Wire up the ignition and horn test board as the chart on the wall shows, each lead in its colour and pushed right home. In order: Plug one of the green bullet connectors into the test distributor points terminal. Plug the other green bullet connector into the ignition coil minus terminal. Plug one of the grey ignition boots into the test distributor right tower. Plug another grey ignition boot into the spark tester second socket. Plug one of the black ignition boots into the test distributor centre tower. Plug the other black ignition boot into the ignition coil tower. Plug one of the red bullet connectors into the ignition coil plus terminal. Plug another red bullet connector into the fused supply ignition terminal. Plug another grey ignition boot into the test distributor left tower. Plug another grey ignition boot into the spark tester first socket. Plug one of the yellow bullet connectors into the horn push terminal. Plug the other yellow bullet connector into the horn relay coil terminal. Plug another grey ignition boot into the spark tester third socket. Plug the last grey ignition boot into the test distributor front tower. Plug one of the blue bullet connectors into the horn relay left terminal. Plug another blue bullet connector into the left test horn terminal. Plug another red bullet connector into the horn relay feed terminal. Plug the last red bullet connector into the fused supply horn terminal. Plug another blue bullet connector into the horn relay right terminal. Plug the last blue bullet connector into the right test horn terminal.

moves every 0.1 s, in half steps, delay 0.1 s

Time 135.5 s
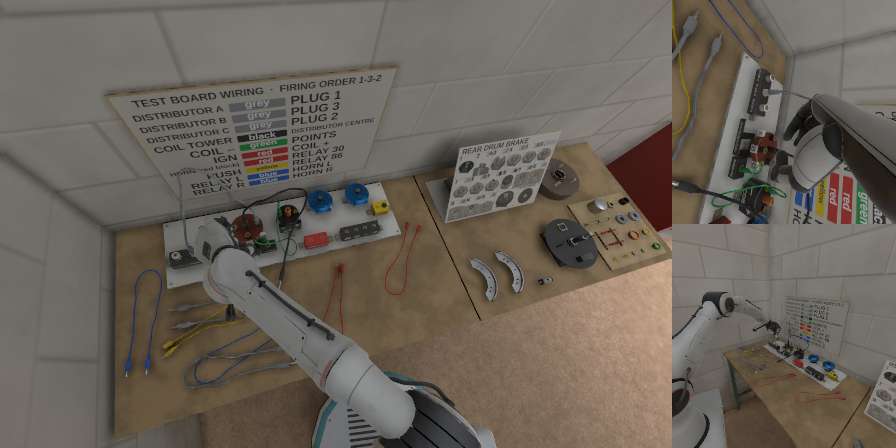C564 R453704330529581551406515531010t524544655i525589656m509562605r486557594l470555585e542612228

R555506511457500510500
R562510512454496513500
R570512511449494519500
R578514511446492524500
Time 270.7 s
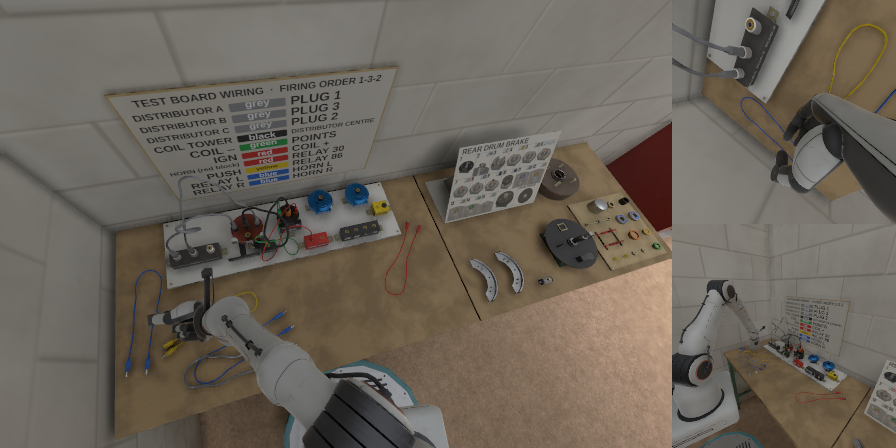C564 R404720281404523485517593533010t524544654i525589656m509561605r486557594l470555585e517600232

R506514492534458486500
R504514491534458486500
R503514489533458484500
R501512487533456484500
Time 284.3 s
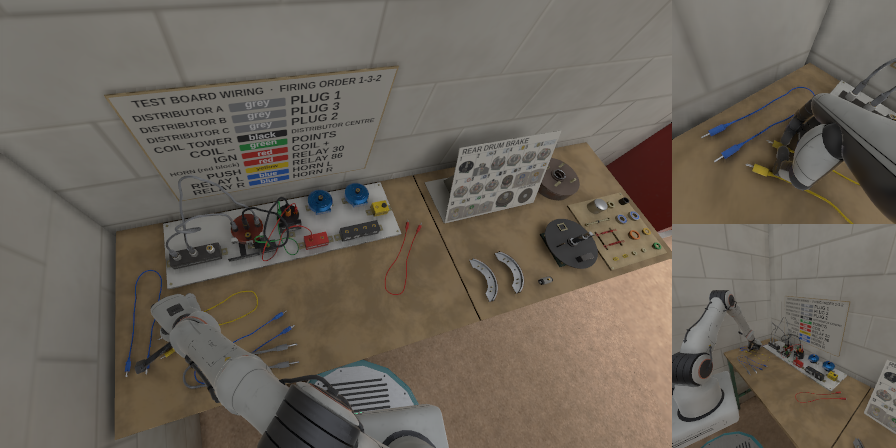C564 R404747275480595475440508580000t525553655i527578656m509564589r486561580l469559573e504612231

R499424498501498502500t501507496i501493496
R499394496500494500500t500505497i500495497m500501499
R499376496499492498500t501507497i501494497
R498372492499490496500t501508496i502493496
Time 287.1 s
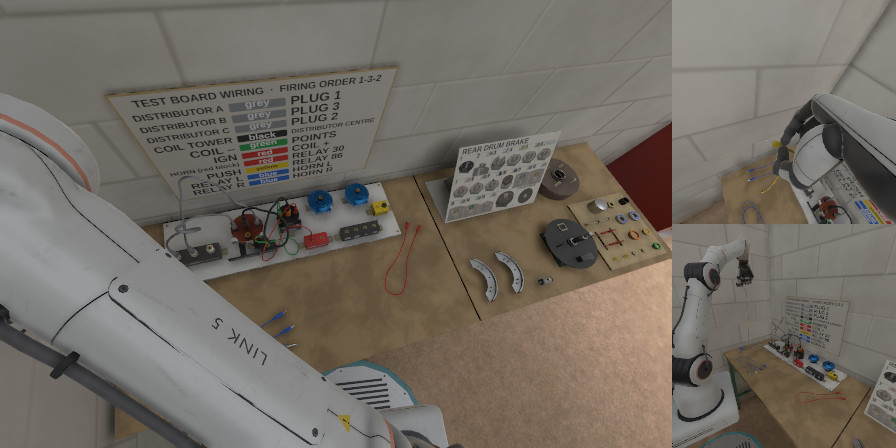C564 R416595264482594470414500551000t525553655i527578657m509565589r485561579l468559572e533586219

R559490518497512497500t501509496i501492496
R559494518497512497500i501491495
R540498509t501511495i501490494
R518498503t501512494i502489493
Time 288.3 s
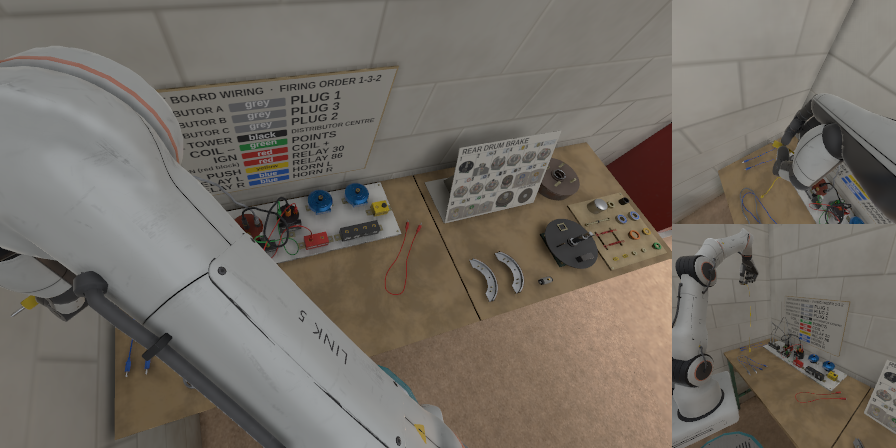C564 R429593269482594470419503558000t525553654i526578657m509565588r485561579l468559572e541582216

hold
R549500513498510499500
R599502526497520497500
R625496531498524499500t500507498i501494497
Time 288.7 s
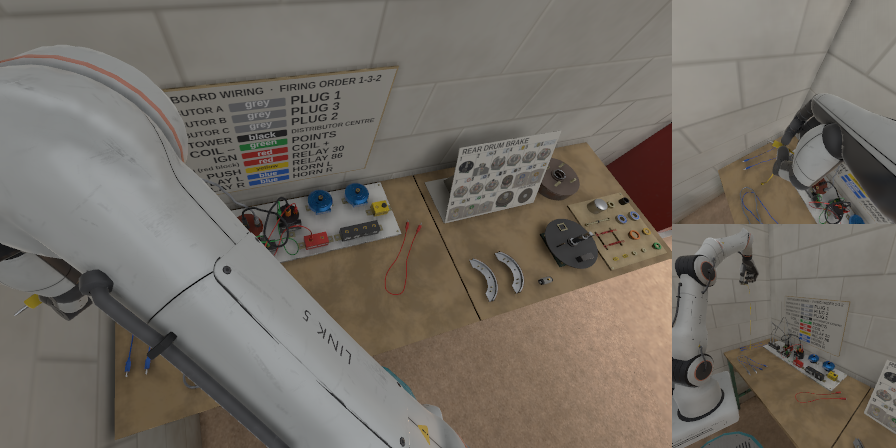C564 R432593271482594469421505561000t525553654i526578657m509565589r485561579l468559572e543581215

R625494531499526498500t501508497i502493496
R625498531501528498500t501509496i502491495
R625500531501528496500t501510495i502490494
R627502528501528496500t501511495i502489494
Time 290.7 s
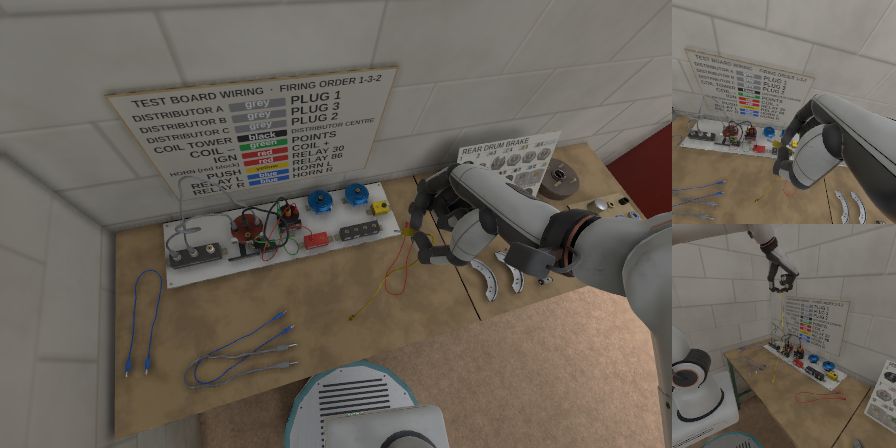C564 R541604297464593499498500600000t525553655i526578657m509565588r485561579l468559572e563581168

R470548525490494501500
R466550533483500507500t501509495i502490494
R471558537477510513500t501508496i502491495
R489560541473522522500t501509495i502490494
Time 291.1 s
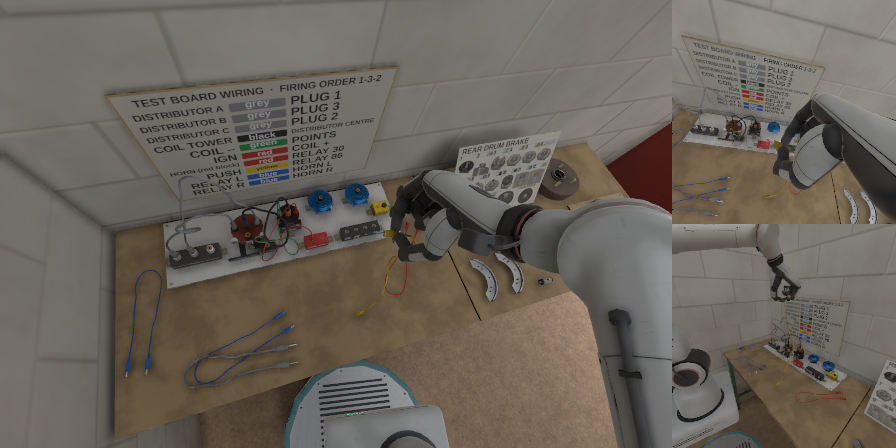C564 R536615301463592491496508600000t525553655i526578657m509565588r485561579l468559572e565579174

R505560540470534527500t501511495i502489494
R517556539469542530500i502488493
R523552537471544529500
R526550534473544529500
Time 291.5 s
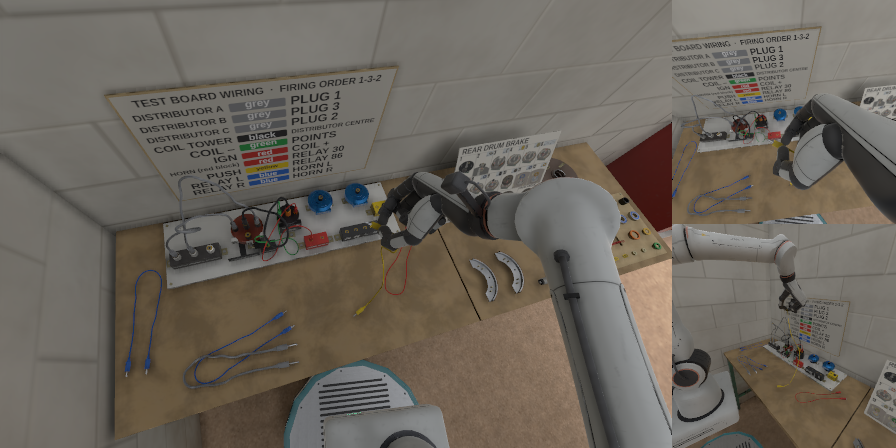C564 R534628310443580481514532594000t525553655i526578657m509565588r485561579l468559572e565577187

R526550532473544529500
R526548532475544528500
R524552533473542529500
R520554534473542529500
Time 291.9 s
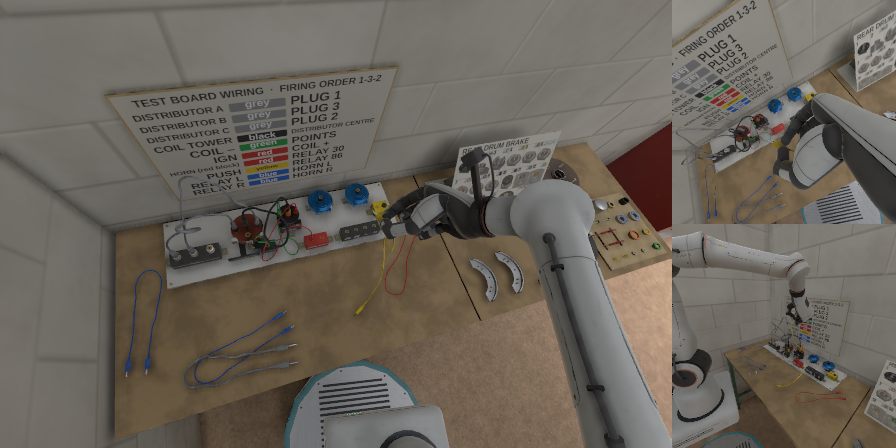C564 R538638318422562489533556576000t525553655i526578657m509565588r485561579l468559572e565577195

R518556534473542529500
R516556533473542531500
R514556534471540531500
R513556532471540529500
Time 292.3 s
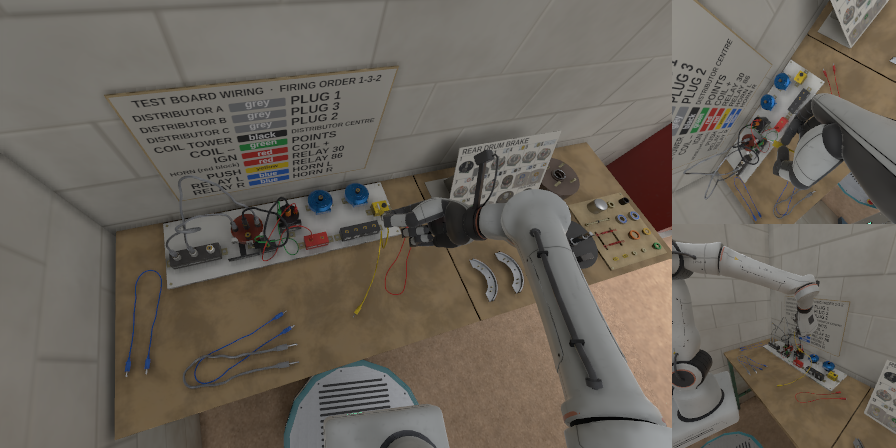C564 R541649326409541504538578550000t525553655i526578657m509565588r485561579l468559572e567577204

R513554532473542529500
R515554529471542529500
R516552529471542529500
R515552529471542529500
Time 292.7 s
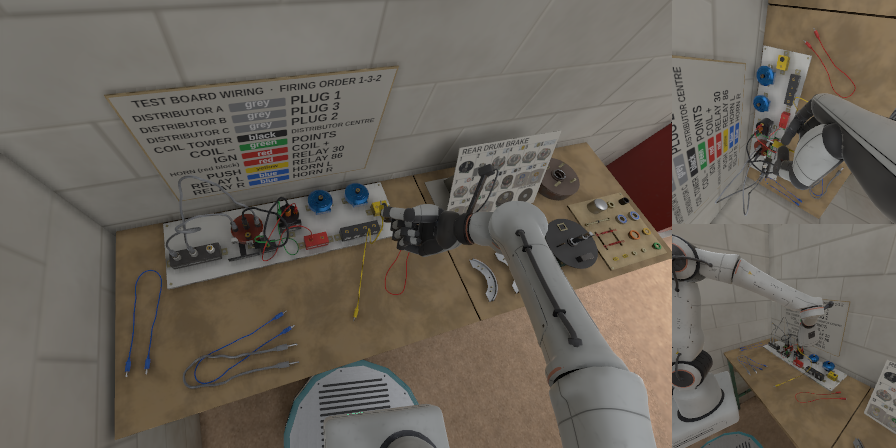C564 R544660335406523526528594519000t525553655i526578657m509565588r485561579l468559572e570579214

R514550527471542529500
R514550527471542529500
R513548530471540529500
R513546530473540529500
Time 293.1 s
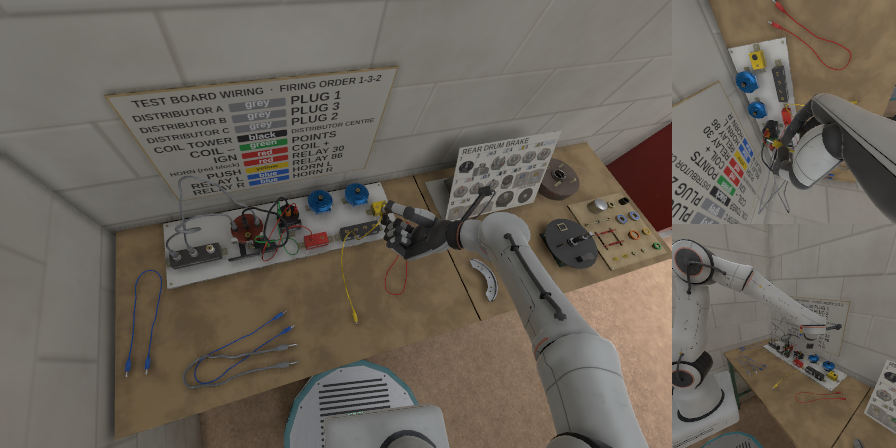C564 R547671343415511551508599491000t525553655i526578657m509565588r485561579l468559572e572581222

R513546530473542531500
R510546528474542532500
R508546529474540532500
R508548529474540534500
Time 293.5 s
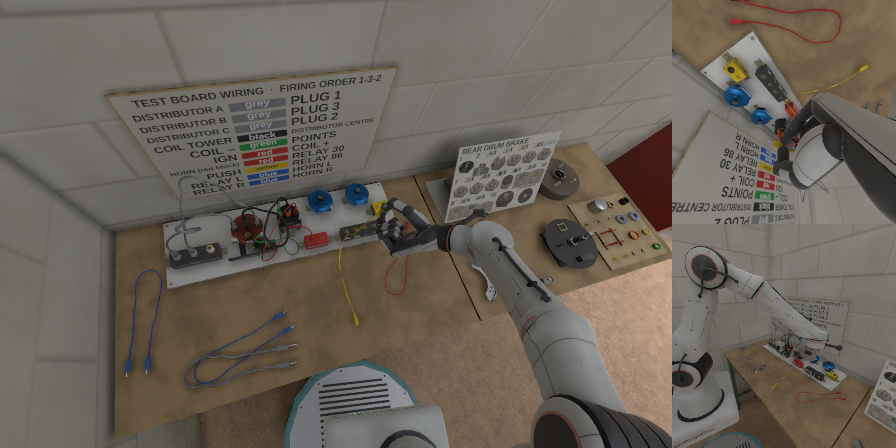C564 R550681352432507573479594472000t525553655i526578657m509565588r485561579l468559572e575584230

R510548528477540536500
R510548528479540537500
R509546531482540538500
R509546533484540538500
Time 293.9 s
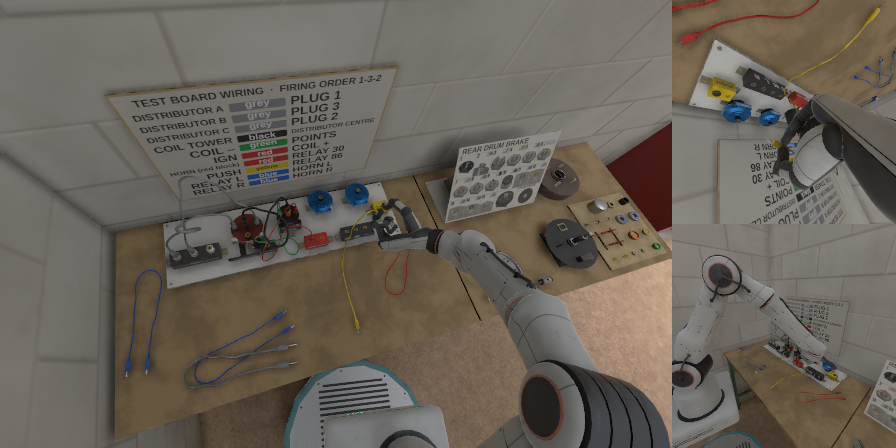C564 R554692360456507589446578467000t525553655i526578657m509565588r485561579l468559572e577588239

R509540533486540537500
R508536535488540539500
R508534535489540541500
R509532537489542543500
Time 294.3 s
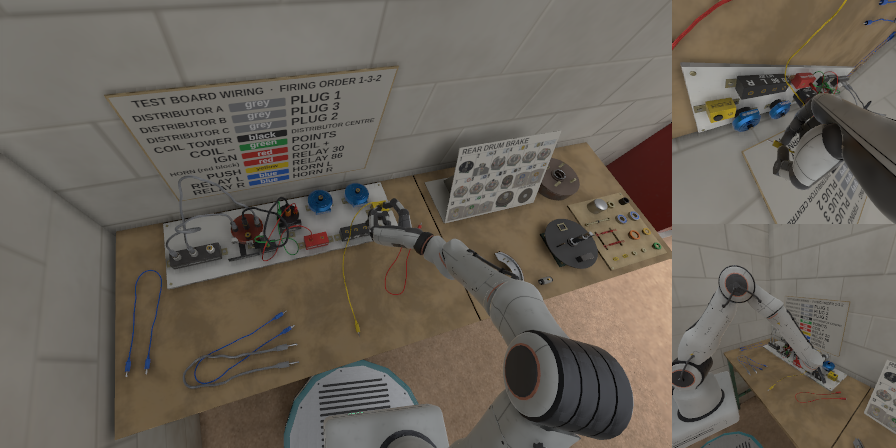C564 R557701368483510598418554480000t525553655i526578657m509565588r485561579l468559572e577594247

R507530538491540540500
R509532537493540540500
R510536535493540540500
R513544532493540540500
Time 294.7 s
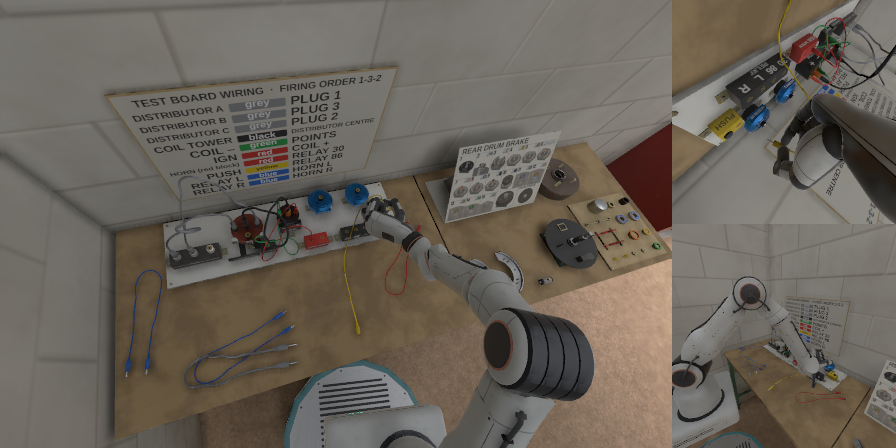C564 R560710377509518598403525505000t525553655i526578657m509565588r485561579l468559572e576601256

R515548529494538537500
R512550521497528526500t501512494
R506542515499516513500
R504522507503506503500
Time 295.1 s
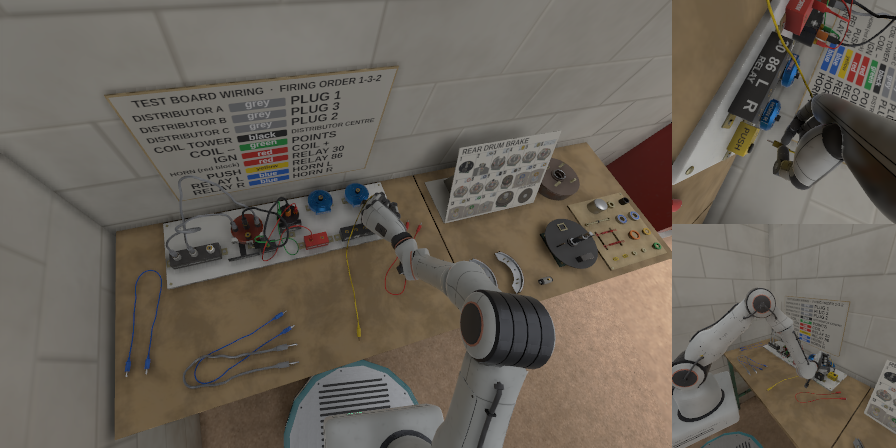C564 R564721384529530591405500530000t525553655i526578657m509565588r485561579l468559572e573609264

R501504502
R499496498502500499500t501510495i502490495
R499496498t500507497i501493497
Rt500505497i501494497
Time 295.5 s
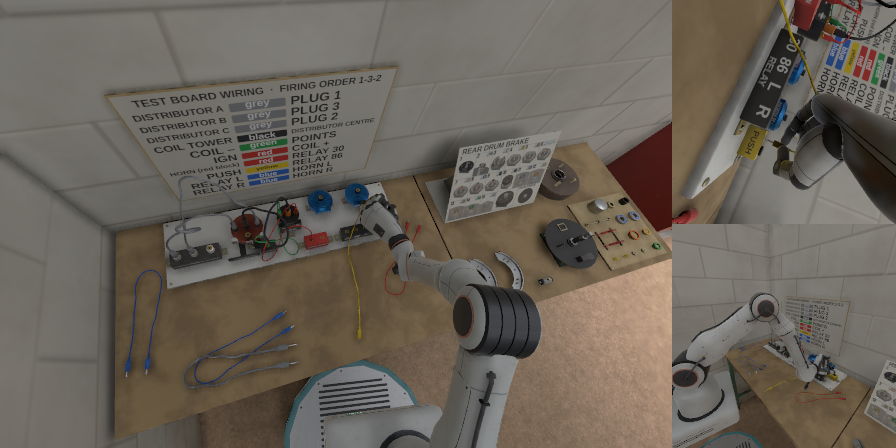C564 R565725385531529590406498533000t525553655i526578657m509565588r485561579l468559572e573612266

hold
hold
Rt501506498
hold
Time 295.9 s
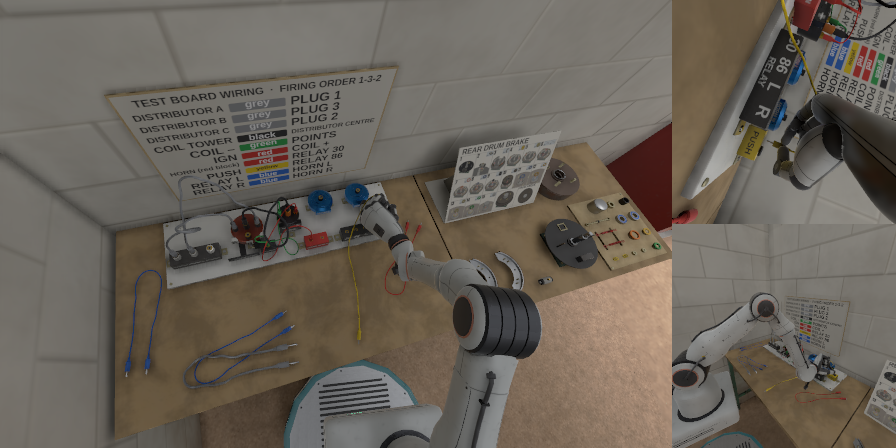C564 R565725385531529591406498533000t524553654i526578657m509565588r485561579l468559572e573612266

R498498499
hold
hold
hold
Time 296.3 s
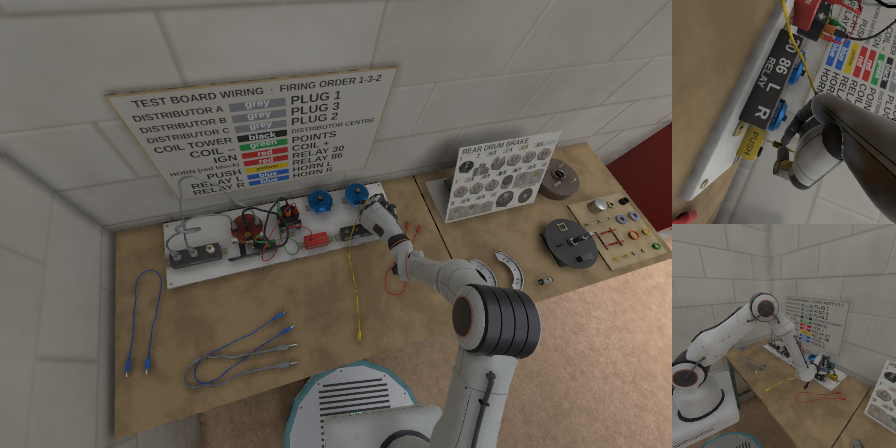C564 R565725385531529591406498533000t524553655i526578657m509565588r485561579l468559572e572612267

hold
R496498499
R494498500498500501500
R494498500
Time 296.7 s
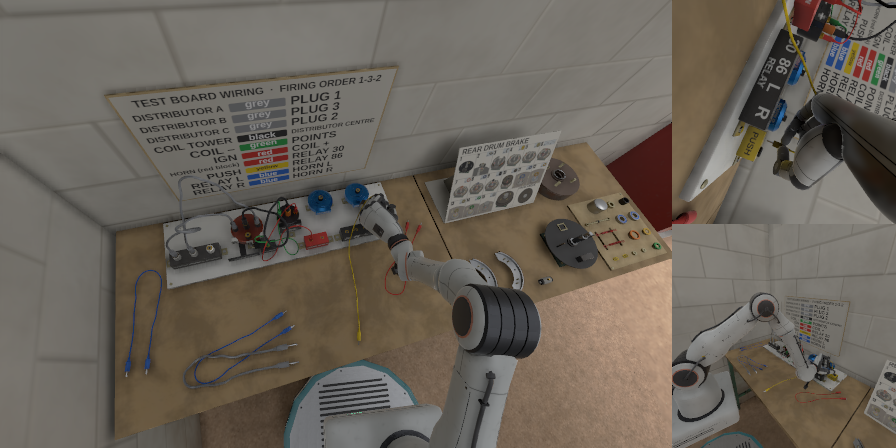C564 R564725385531529591406498533000t524553655i526578657m509565588r485561579l468559572e572612267

R498498499
R499502498
R501504498
R502504499
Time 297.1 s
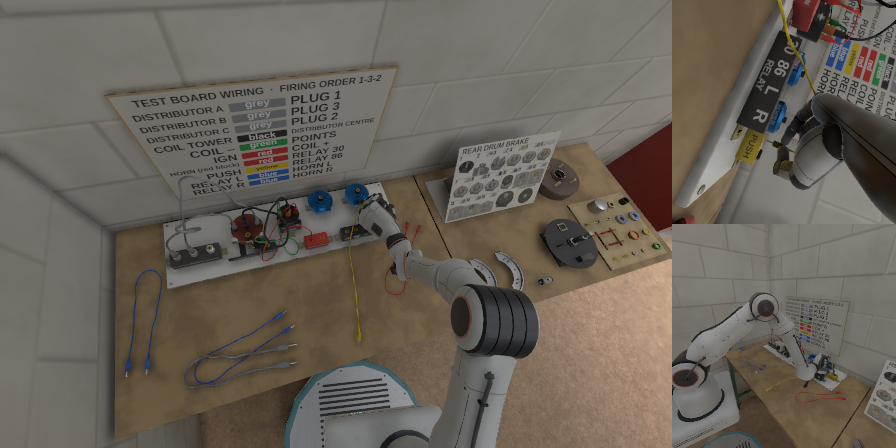C564 R563725385531530590406498533000t524553655i526578657m509565588r485561579l468559572e572612267

R500504500
R499504498
R499504496
R501504498
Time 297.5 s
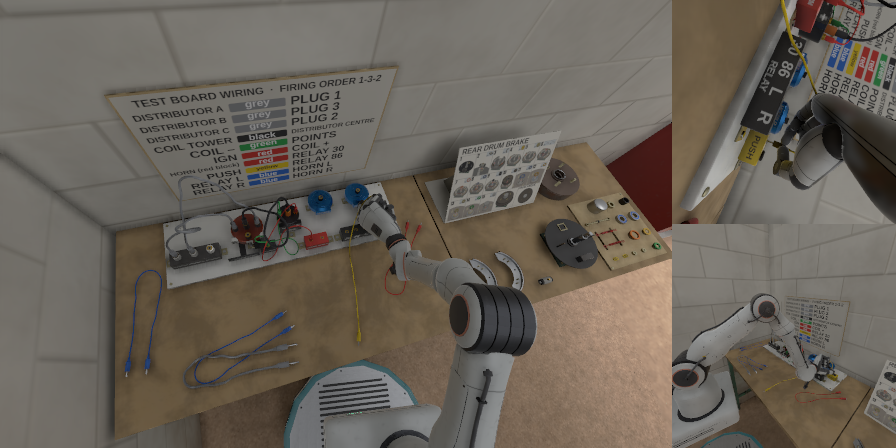C564 R563726385531530590406498533000t524553655i526578657m509565588r485561579l468559572e572613267

R501506498
R501506498
Rt501507497i501493497
R499498498t501508496i501492496
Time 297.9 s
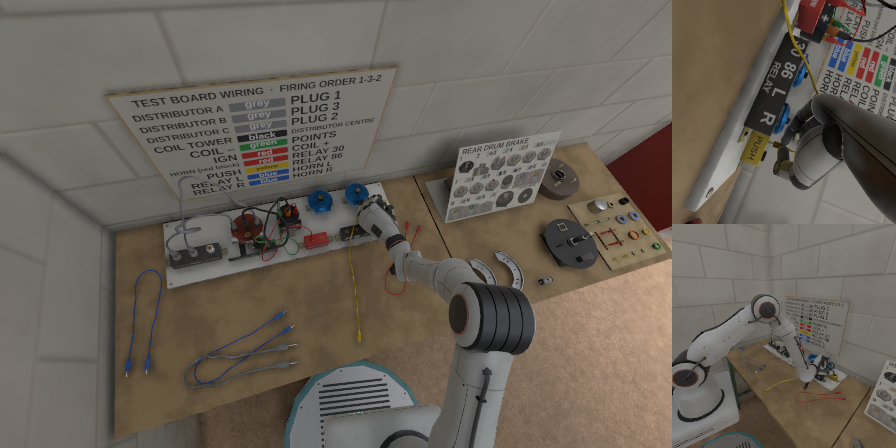C564 R563727385531530590406498533000t524553655i526578657m509565588r485561579l468559572e572614268

Rt502509496i502491496
Ri502491495
hold
hold
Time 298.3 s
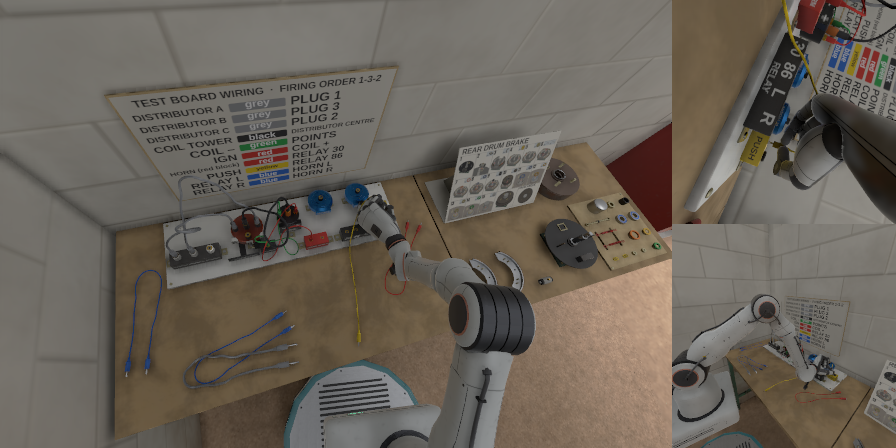C564 R563727385531530590406498533000t524553655i526578657m509565588r485561579l468559572e572614268

hold
Rt501510495i501490495
R501500498t502514494i502487493m500499501l501500501
R503504497t502517491i503484490
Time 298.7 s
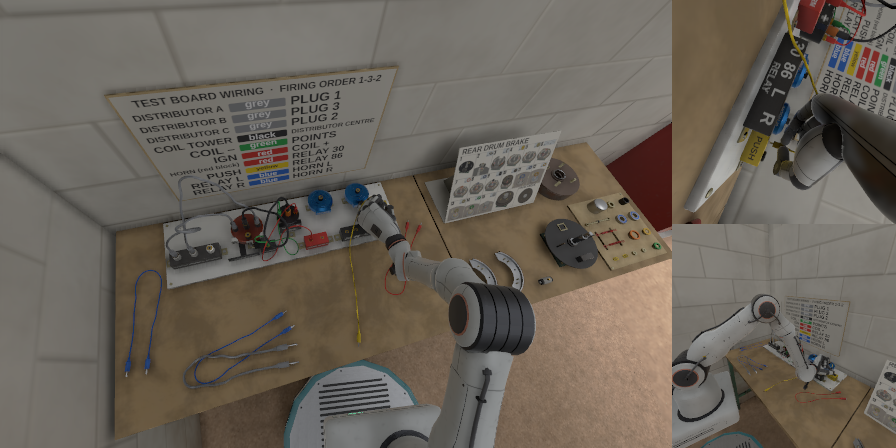C564 R563727385531530590406498533000t524553655i526578657m509565588r485561579l468559572e572614268

R503508497t503520489i504481488
R503512495t503522488i502478486l501500500
R509512495
R506510498
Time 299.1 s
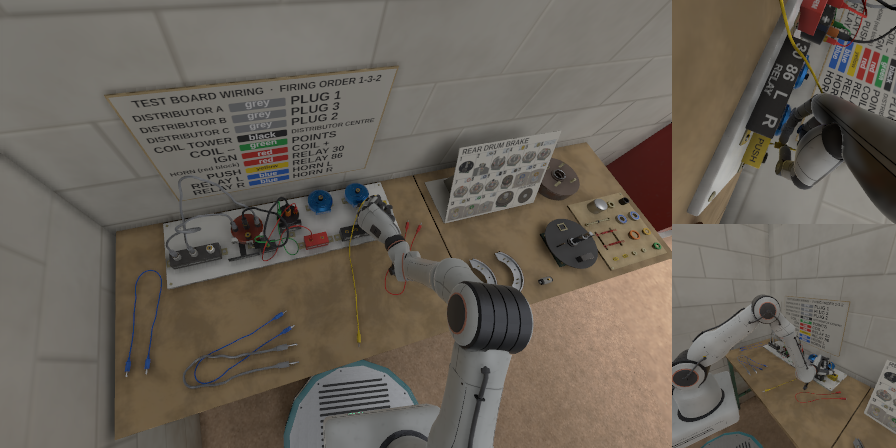C564 R563728385530530590406498533000t520555654i528579658m509564589r485561579l469559572e572614268

R504512499
R504512499
R503512497
R503516497
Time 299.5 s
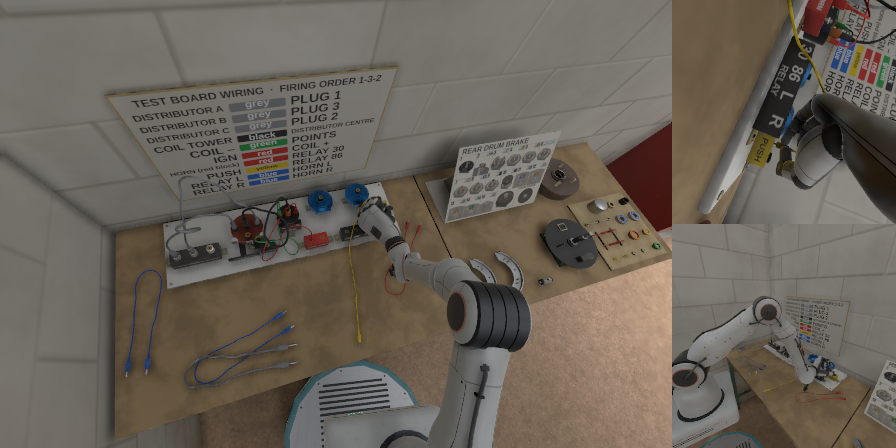C564 R564730385530530590405498533000t520555655i526579658m510564589r485561579l469559572e572616269

R503518497
R503520497
R503516497
R503516497
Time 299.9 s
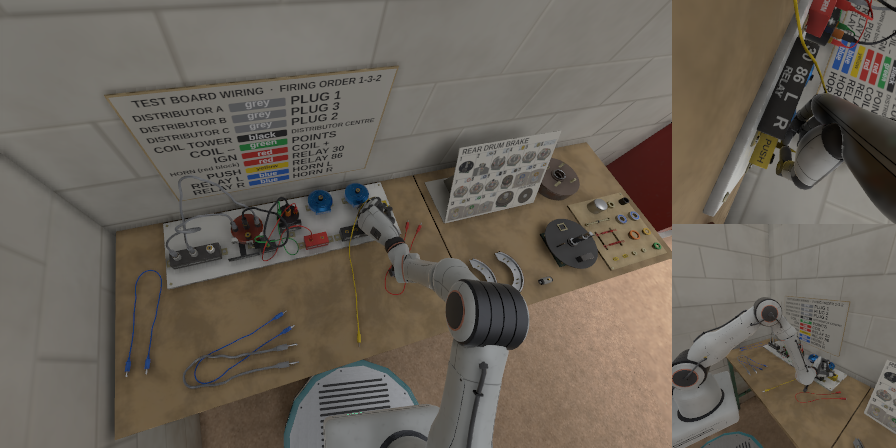C564 R564731385530530591405498532000t520555655i526579658m510564589r485561579l469559572e572617270

hold
hold
R503506497500500500500i505478486
R501498498t506512493i503487491m500500503r500498503l501498503
R501496498t505499498i501500496m500499506r501495507l501498505
